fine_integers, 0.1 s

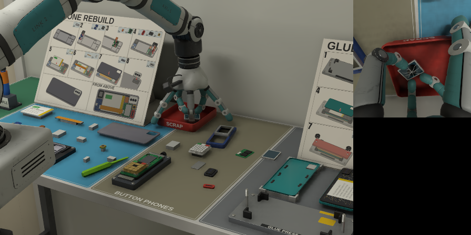R 719 -188 16, -1 -2 -100, 94 33 -2, 35, tips 0 -26 132, 103 -34 137, 14 20 132, -15 20 132, -103 -34 137. Base. Camera -682 -700 644, 86 34 -39, 35 -93 -4
71872,-18820,1625,18173,25577,-355,3465,0,-2622,13240,10321,-3369,13699,1430,1981,13194,-1528,2020,13223,-10278,-3357,13738,0,0,0

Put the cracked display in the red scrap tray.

71891,-18758,716,18164,25570,-355,3292,0,-2532,13163,10421,-3369,13599,1415,1859,13122,-1428,1920,13223,-10344,-3338,13653,-26,-16,0
